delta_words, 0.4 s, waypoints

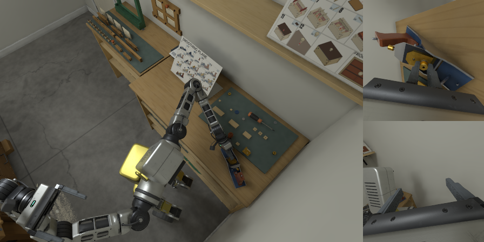R -367 638 31, 92 24 -31, -30 -7 -95, 110. L 217 1263 401, 42 71 -57, -31 70 64, 20. Base. Camera 1321, -6 88 46, 100 7 0

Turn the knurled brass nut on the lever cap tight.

R right 0 L up 1 near 1 tipnear 7 ccw 26 tipleft 25 open 15 B500500500
